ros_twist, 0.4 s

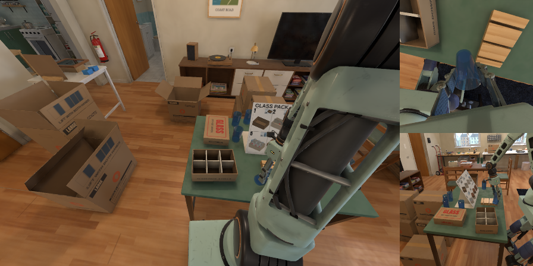R 263 -173 119, -22 6 -97, 35 -93 -13, 54. Base. Camera 1 133 667, 70 -2 -72, -3 -100 0

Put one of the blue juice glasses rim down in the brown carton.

twist: {linear: {x: -0.029, y: -0.172, z: 0.014}, angular: {x: 0.38, y: -0.55, z: 0.16}}
gripper: {position: 0.040}
cmd_vel: {linear: {x: 0.000, y: 0.000}, angular: {z: 0.000}}
